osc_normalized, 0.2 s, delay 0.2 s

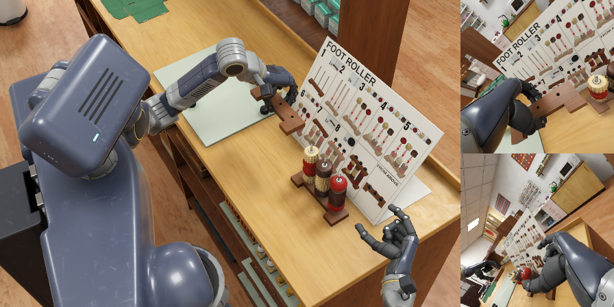R 521 -119 1022, -10 100 0, 100 10 0, 50, tips 15 3 124, 15 91 125, 6 44 75, -10 40 66, -21 39 60. L 489 276 1039, 0 1 -100, -100 -9 0, 32, tips 15 -23 124, 24 -71 125, 6 -71 125, -10 -43 56, -22 -42 51. Base. Camera 90 -535 1972, 18 60 -78, 91 -40 -10

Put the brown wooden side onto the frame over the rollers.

[0.001, -0.002, -0.001, 0.000, 0.000, 0.000, -0.04, 0.000, 0.000, 0.000, 0.000, 0.000, 0.000, 0.000, 0.000, 0.000, 0.000, 0.000, 0.000, 0.000, 0.000, 0.000, 0.097, -0.309, 0.116, 0.003, -0.005, 0.008, 0.64, 0.000, 0.000, 0.000, 0.000, 0.000, 0.000, 0.000, 0.000, 0.000, 0.000, 0.000, 0.000, 0.000, 0.000, 0.000, 0.000, 0.000, 0.000]
